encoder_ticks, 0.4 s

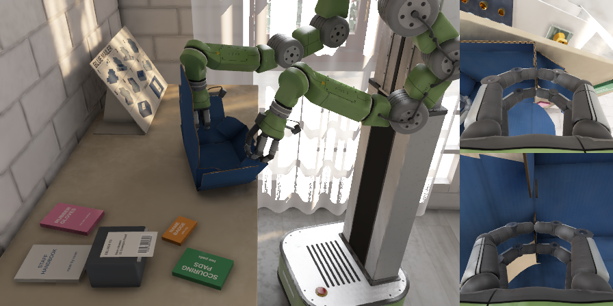R joints -11 0 62 41 134 129 54, 542 -107 65, 0 0 -100, -1 100 0, 0, tips 18 -10 129, 18 5 128, -18 6 125, -18 -7 125. L joints -16 -46 58 102 25 -105 -42, 428 133 89, 46 1 -89, -1 100 0, 0, tips 18 8 131, 18 -5 131, -18 -7 132, -18 6 132. Torso joints 752. Base. Camera 698 1084 754, -17 -82 -55, -98 22 -2
1923,2046,2758,2511,3569,3515,2665,0,18,-10,129,18,5,128,-18,6,125,-18,-7,125,1865,1519,2705,3208,2336,854,1571,0,18,8,131,18,-5,131,-18,-7,132,-18,6,132,752,0,0,2048

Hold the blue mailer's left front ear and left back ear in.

1924,2052,2746,2503,3573,3512,2667,0,18,0,123,18,-9,118,-18,-4,119,-18,4,119,1916,1697,2774,2971,2455,704,1600,0,18,5,130,18,0,128,-18,-1,128,-18,0,128,751,0,0,2048
